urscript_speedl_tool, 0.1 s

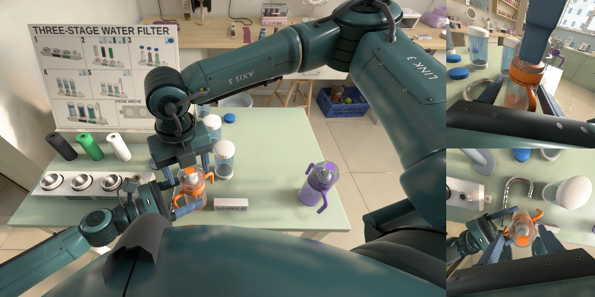R -79 380 250, 2 100 -1, 91 -1 41, 71. L -81 460 246, 85 17 50, 51 -2 -86, 71. Base. Head -19 50. Camera 521, 0 76 65, 100 0 0

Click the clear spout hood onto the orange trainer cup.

speedl(in_tool([-0.002, 0.002, -0.187, 0.00, 0.00, 0.00]), a=5) # right
rq_move(90) # right
speedl(in_tool([0.005, 0.005, -0.149, 0.00, 0.00, 0.00]), a=5) # left
rq_move(91) # left
set_base([0.000, 0.000, 0.00])
set_head([0.00, 0.00])
